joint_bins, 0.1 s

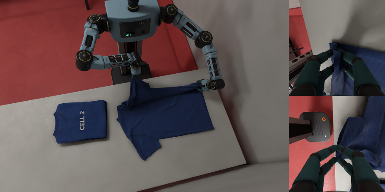R joints 96 27 -108 125 85 -74 98, 319 -38 113, 0 1 -100, 100 0 0, 0, tips 19 -4 130, 19 5 131, -19 8 132, -19 -7 133. L joints 72 49 -88 49 -84 98 2, 463 422 48, -42 -12 -90, 90 1 -43, 0, tips 19 4 131, 19 -10 133, -19 1 129, -19 14 130. Torso joints 711. Base. Camera 966 -187 1362, -36 13 -93, 22 97 5

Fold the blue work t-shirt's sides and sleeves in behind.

131 128 129 135 130 127 134 1 128 128 128 128 128 128 128 128 128 128 128 128 128 128 128 129 128 128 128 0 128 128 128 128 128 128 128 128 128 128 128 128 127 128 128 128
